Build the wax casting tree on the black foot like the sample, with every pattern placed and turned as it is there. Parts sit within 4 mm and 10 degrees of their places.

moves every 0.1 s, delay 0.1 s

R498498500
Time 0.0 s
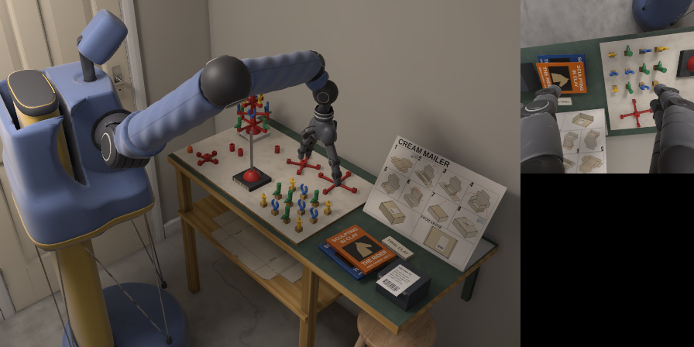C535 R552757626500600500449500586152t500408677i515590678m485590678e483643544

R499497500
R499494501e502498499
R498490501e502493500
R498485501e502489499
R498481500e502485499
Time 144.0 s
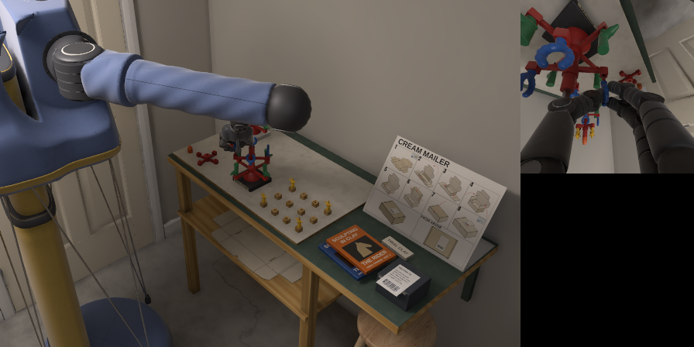C535 R479780695488578561401490492000t500490676i515509678m485508678e519664550

R498505501
R499506501
R499505500
R498503500
R498501500
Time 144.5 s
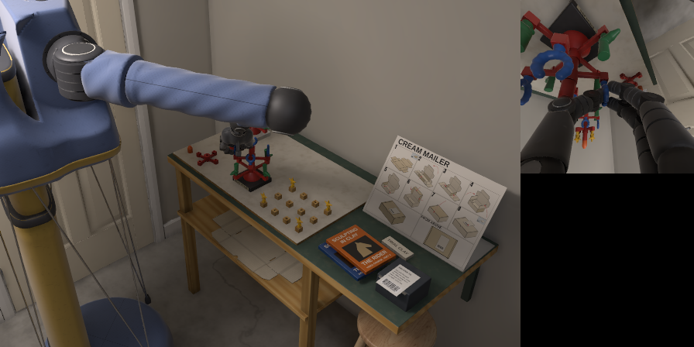C535 R479783695487578561401490492000t500490676i515509678m485508678e519666551

hold
hold
hold
Rt500504499i500493497m500495498
Rt500502499i500497499m500498499
Rt500499500i500501500m500501500
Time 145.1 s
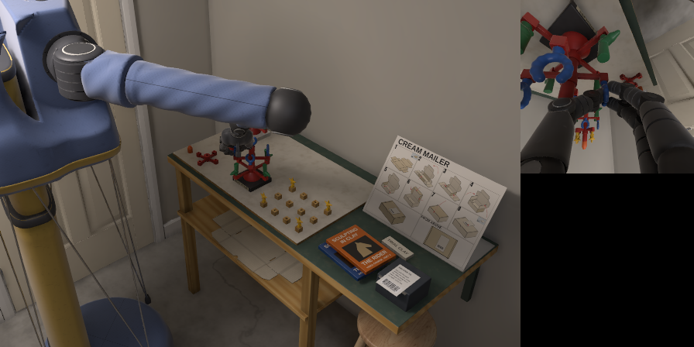C535 R479784695487578561401490492000t500490676i515509678m485508678e519666551

Rt500498500i500502500m500502500
Rt500496500i500503500m500503500
Rt500495500i500504500m500504500
Rt500487500i500511499m500511500
Rt500486500i500514499m500514500
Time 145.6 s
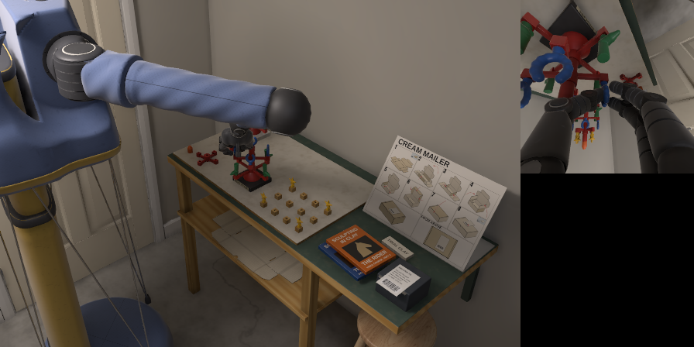C535 R479784695487578561401490492009t500483676i515515678m485514678e519666551

Rt500490500
Ri500506500
R499498501
R499490501
R498481500
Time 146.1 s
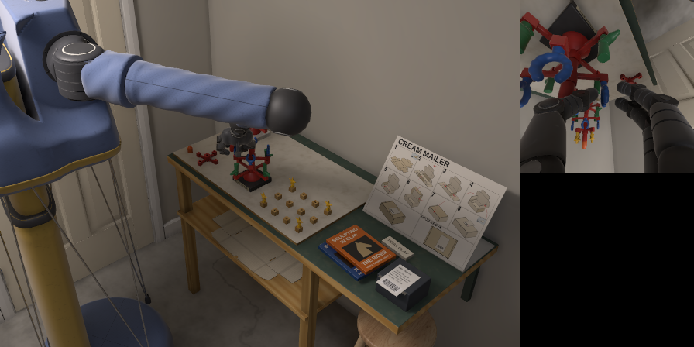C535 R479783695487578561401490492030t500473676i515525678m485525678e519666550

R489471496499500500500
R477466492498501501500e499480492
R462471497497502501500e503481509
R451482507496502501500
R449499519494503501500e514506551
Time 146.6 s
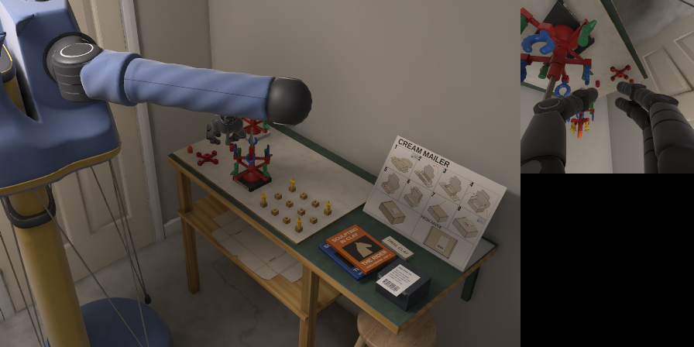C535 R463769694488581558401489496030t500473676i515525678m485525678e520658555

R454515529493504502500e512530560
R461526534493504502500e508545562
R467531536493504502500e504541566
R473535537493505501500e502529571
R479537540493505501500e497523572
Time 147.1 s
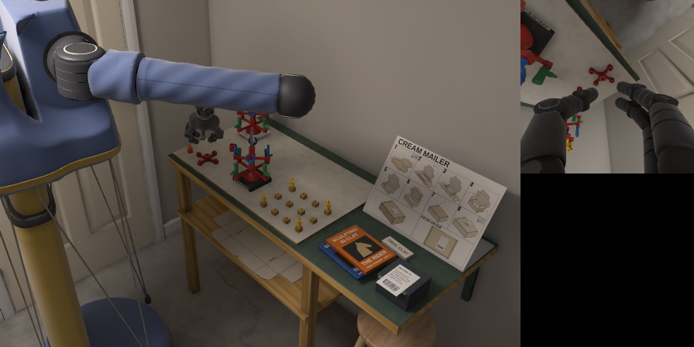C535 R447783710489587549401485504030t500473676i515525678m485525678e524674591

R486540541493505501500e494523564
R493541542494504501500e491524555
R503540538496503500500e491523540
R513536534497502500500e491521528
R514525524e494515515
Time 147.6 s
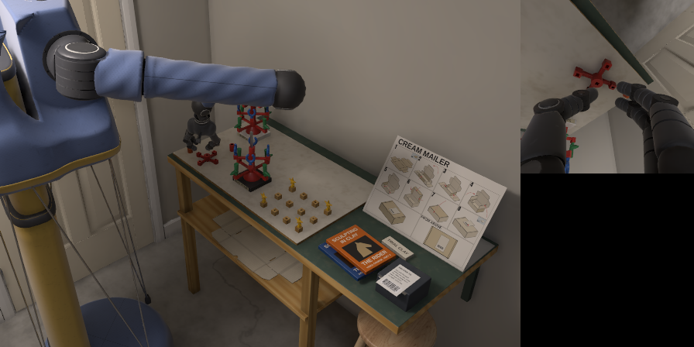C535 R447804731491591541402484512030t500473676i515525678m485525678e520686618

R509511512e497507505
hold
hold
R499499500
hold
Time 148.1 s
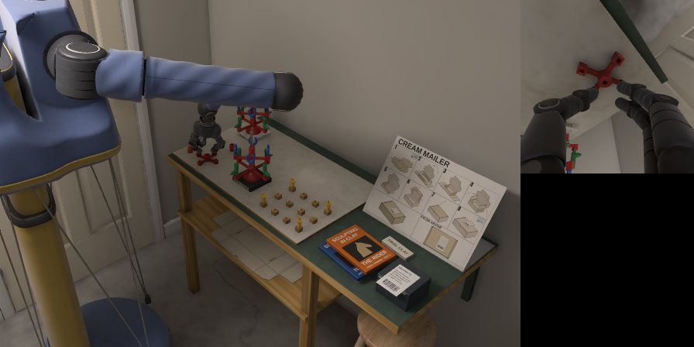C535 R449807734491591541402485512030t500473676i515525678m485525678e519688620

hold
hold
R499503501500501499500t500496500i500504500m500504500
R500508501
R500513501
R500513501
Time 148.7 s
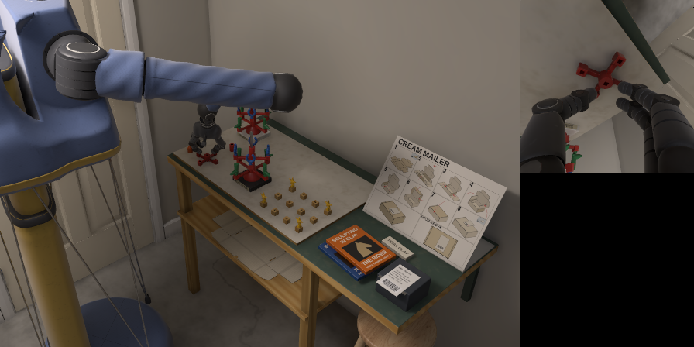C535 R450810734492591541402485513036t500470676i515528678m485528678e518690620

R499510501m500501500
R498506500
R499503500
hold
hold
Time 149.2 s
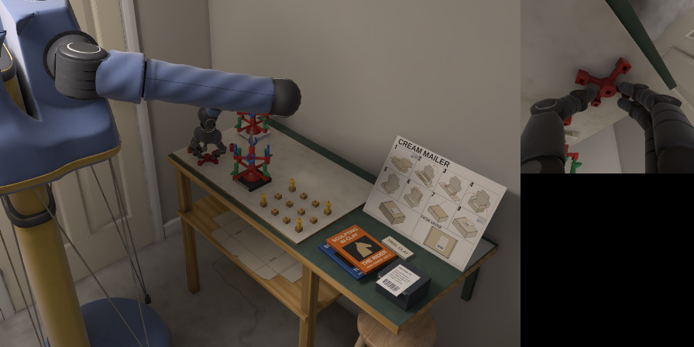C535 R450814734492591541402485513038t500469676i515529678m485529678e518693620

hold
Rt500509500i500490500
hold
Ri500491500
Ri500495500
Rt500503501i500494500
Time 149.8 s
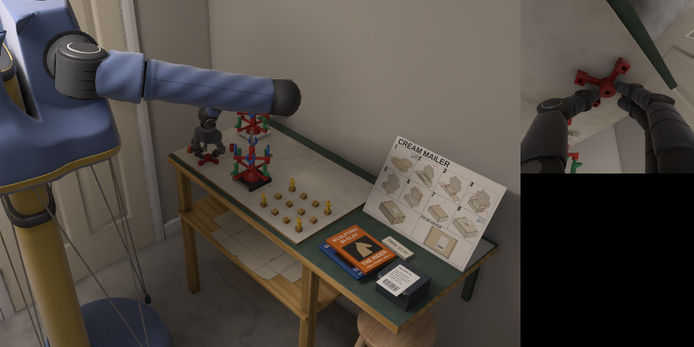C535 R450814734492591541402485513026t500476677i515521679m485529678e518693620

Rt500504500i500492499
Rt500506500i500490498
Rt500506499i500489497
Rt500507498i500488496
Rt500508496i500487494
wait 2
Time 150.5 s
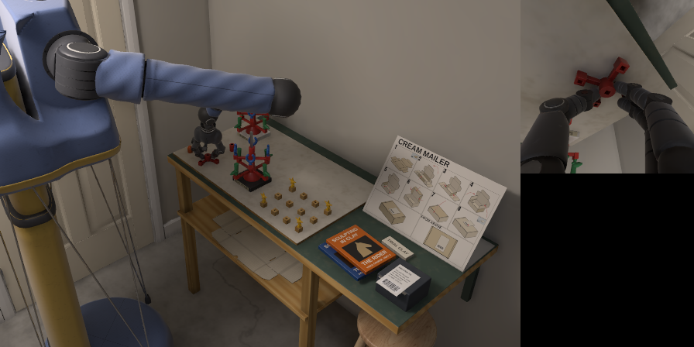C535 R450814734492591541402485513025t500477677i515520679m485529678e518693620

R499489500
R501476498e505483496
R509461492500501500500e509470488
R516451486500503500500e511463478
R523447481500505500500e511460470
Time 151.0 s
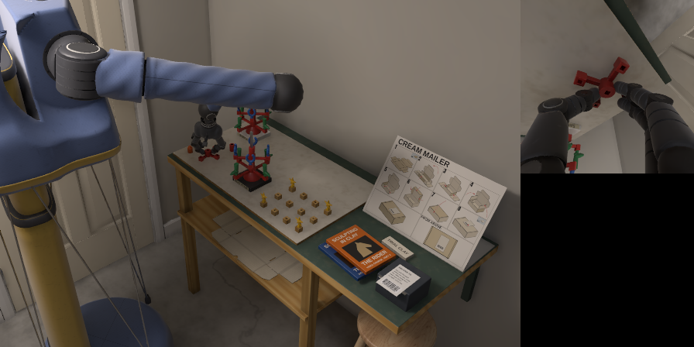C535 R454801731493591541402485515025t500477677i515520678m485529678e521682615

R526447479500505500500
R528449477499506500500
R529450477499507500500
R530451477499507500500e504462461
R532453475499507500500e502462458
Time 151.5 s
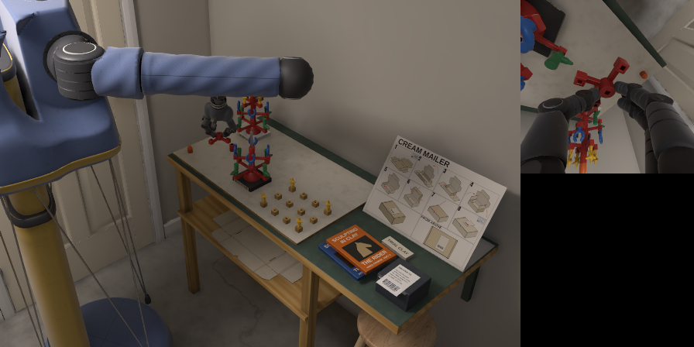C535 R469775719497591542405485526025t500477677i515520678m485529678e525662596

R533454473500507500500e500467453
R534456472500507500500e497470451
R536458471500506500500
R537464470499505500500
R536483471499504500500
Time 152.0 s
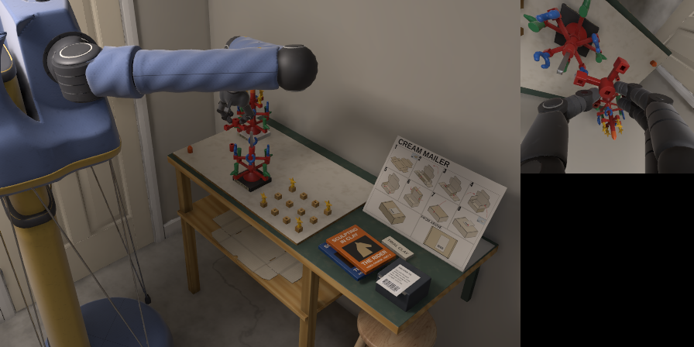C535 R485755705502591542408485536025t500477677i515520678m485529678e523647571

R532502475e493503462
R519510485500501499500
R506506495
hold
hold
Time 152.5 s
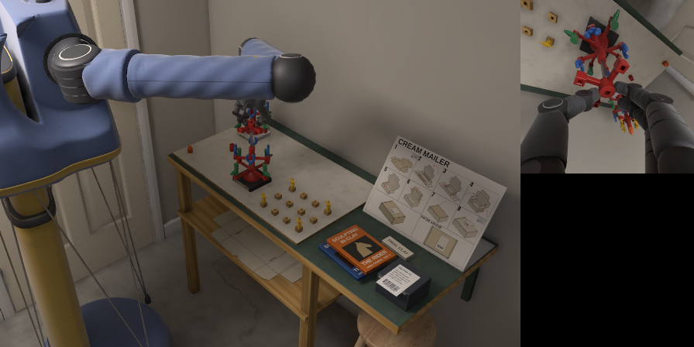C535 R496755696503591542409485538025t500477677i515520678m485529678e521648561

R498499501
R499499500
hold
hold
R498501500499500501500
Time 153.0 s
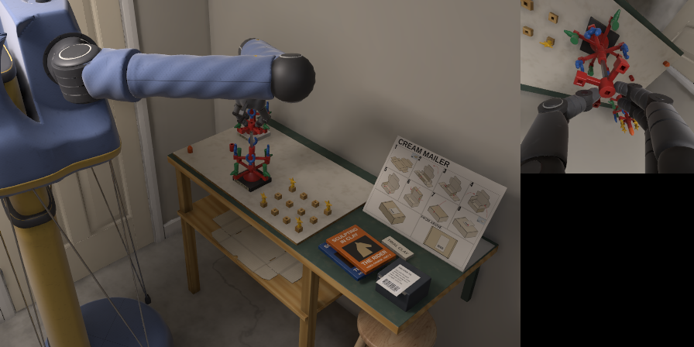C535 R496755696503591542409486538025t500477677i515520678m485529678e521649561

R498503500498500502500
R498504500
R498504500
R498504499
R498504499
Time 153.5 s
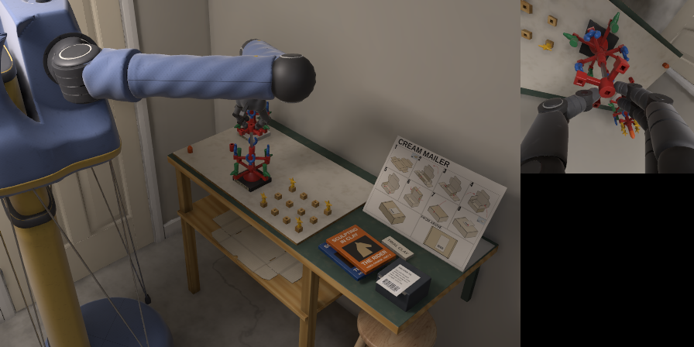C535 R496758696502591541409485539025t500477677i515520678m485529678e522650562

R498504500
R498504501
hold
R499500500
hold
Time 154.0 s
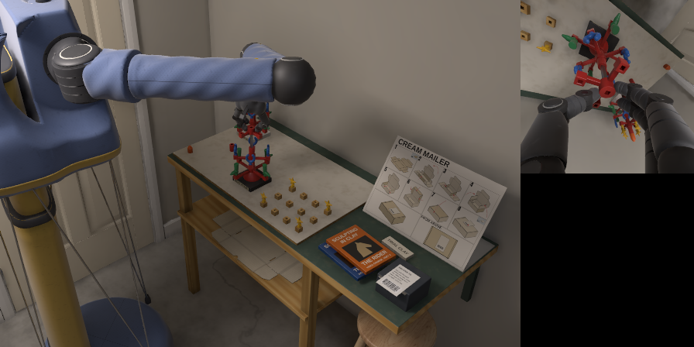C535 R496760696502591540409484539024t500477677i515520678m485529678e522651562

hold
R498504500
R499511500
R499520500
R499526500e501517501
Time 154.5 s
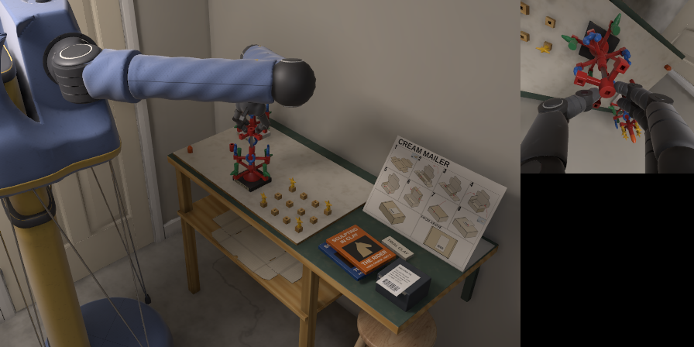C535 R496764696502591541409484539024t500478676i515520678m485529678e522654562

R499527500e501517501
R499523500e501515500
R498515500t500500501i500498500e501510499
R498508500i500497500
R499503500i500495499
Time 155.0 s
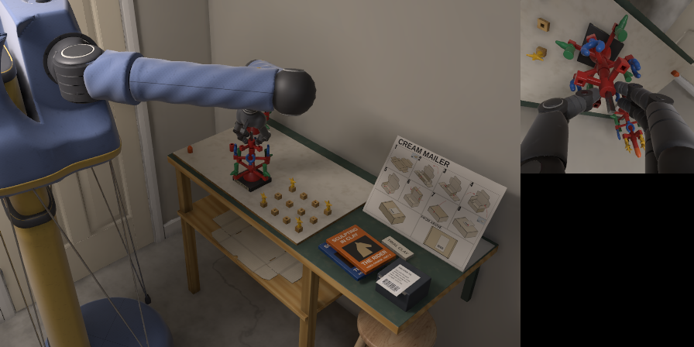C535 R496775696502591540409484539026t500477677i515521679m485529678e522660564

Rt500503499i500492498
R499500500t500504498i500490497
Rt500505498i500489497
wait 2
Rt500501500i500499500
Rt500499500i500499500
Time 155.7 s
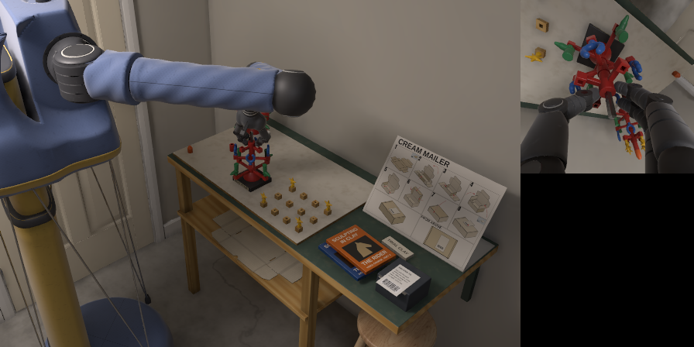C535 R496775696502591541409484539025t500477677i515520679m485529678e522660564

Rt500498500i500501500m500502500
Rt500497500i500502500m500503500
Rt500497500i500503500m500504500
Rt500497500m500501500
Ri500502499m500499500
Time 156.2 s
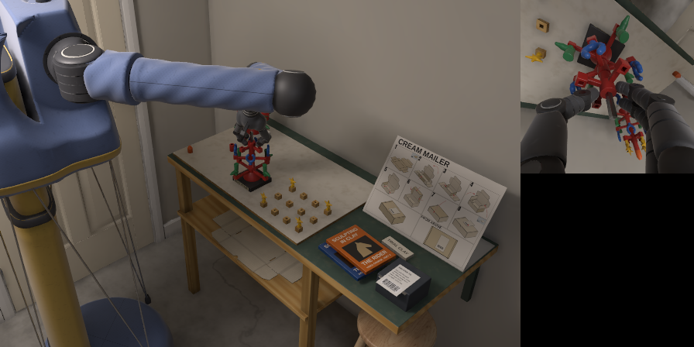C535 R496776696502591541409484539033t500473677i515524679m485532678e522660564

hold
hold
Rt500499500i500504500m500499500
Ri500503500m500497500
Ri500502500m500496500
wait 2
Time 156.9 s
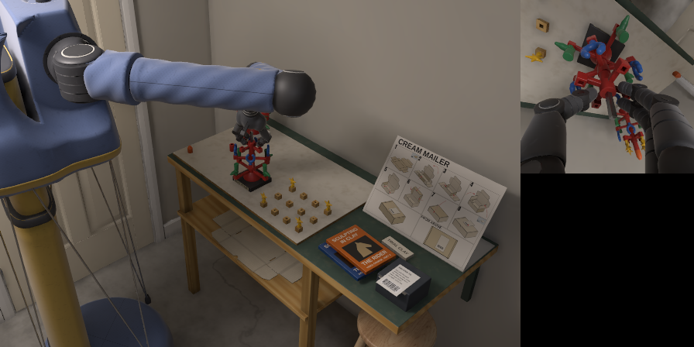C535 R496775696502591541409484539034t500471677i515527678m485528678e522660564

R498494500
R498485501
R496479507
R492479516
R487488530e505495531
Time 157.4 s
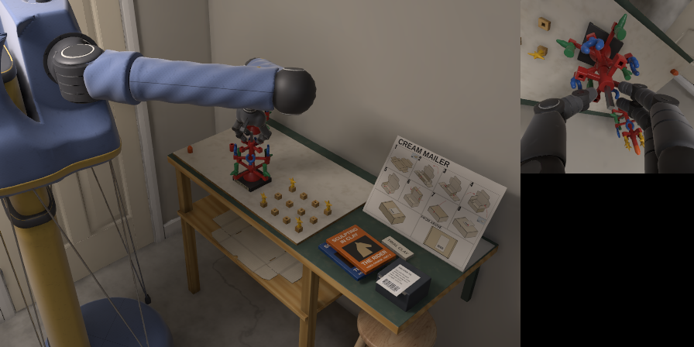C535 R496770698502591541409484539033t500471677i515527678m485527678e523657566

R481502544e507502550
R478515551498501501500e507508564
R477520552496504501500e504509572
R479522549493507501500e499517574
R479522546491509500500e494521577
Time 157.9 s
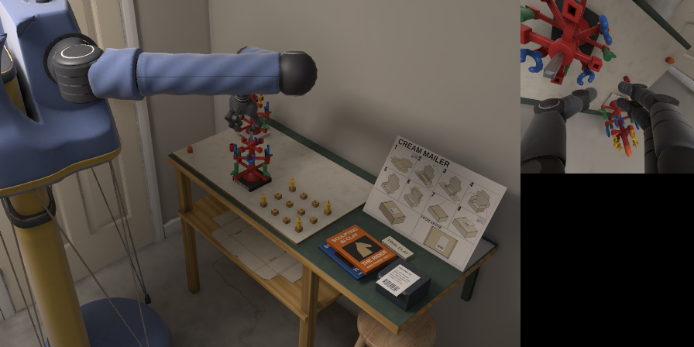C535 R486776723502594535411485544033t500471677i515527678m485527678e525660600

R480525542489510500500e489519579
R481527540489511500500e484513579
R482530539489511500500
R483534537489510499500
R485539532490509499500
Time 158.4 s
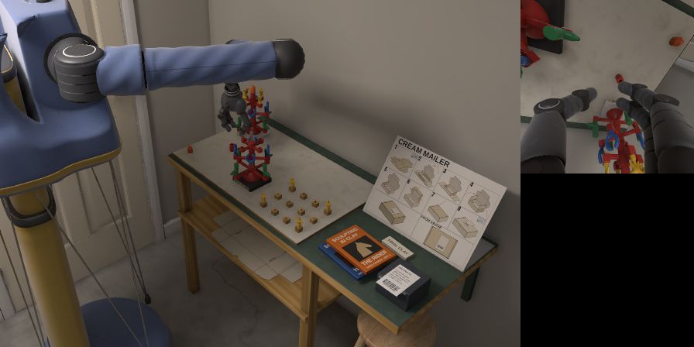C535 R478790742505598517420494560033t500471677i515527678m485527678e516669641

R489542524493508499500
R493537515496505499500e482526531
R496523506498502499500e490514516
R499508501
R499501500
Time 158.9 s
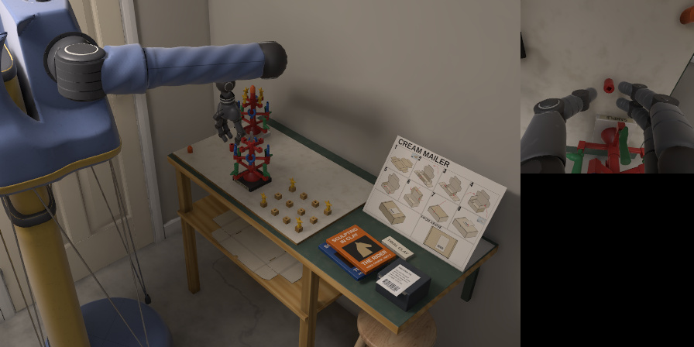C535 R475807751507600506427501568033t500471677i515527678m485527678e508678655

hold
hold
hold
R499504500500501499500t500501499i500499499
R499509500
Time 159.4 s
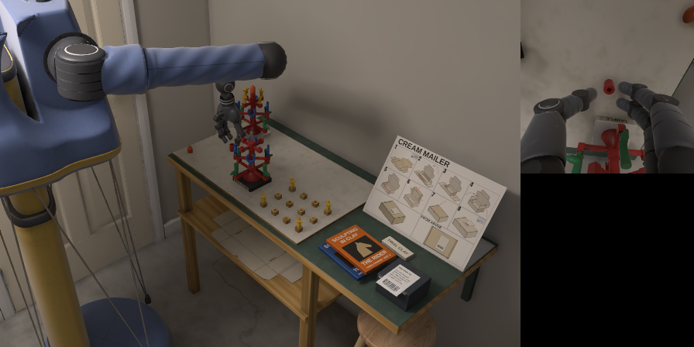C535 R475808751508599507427501568033t500472677i515527678m485527678e508679656

R498513500i500499500
R498513500501501500500
R498510500
R499506500
R499502500
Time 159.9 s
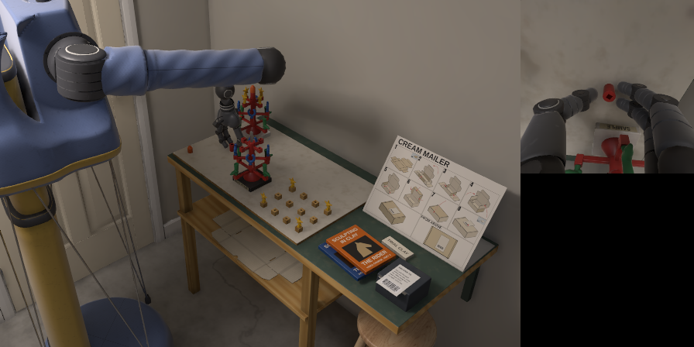C535 R475814751508599508428501569032t500472676i515526678m485527678e507683656

R499501500
hold
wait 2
Rt500507500i500491500m500492500
Rt500511500i500488500m500488500
Rt500511500i500488500m500488500
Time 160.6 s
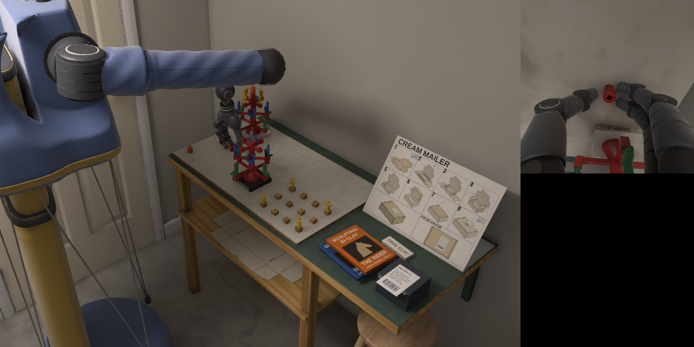C535 R475814751508599508428501569016t500480676i515518678m485519678e507684655

Rt500502499i500498499m500498499
Rt500504498i500496498m500497498
Rt500509496i500493496m500494497
R499494499t500511496i500491497m500493498
R500485497m500493498
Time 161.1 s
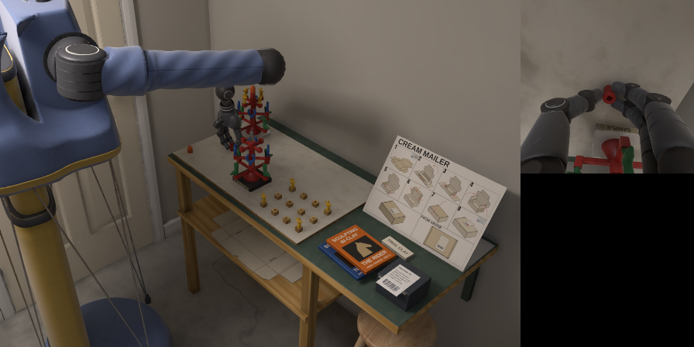C535 R475814751508599508428501569010t500483675i515515677m485516677e507683655

R503473490499498500500
R507462480499496500500m500492498e514472480
R511456471500493500500t500510496i500491497m500492497e518467470
R513454466500491500500e519464464
R513455465499489500500t500511496m500492497
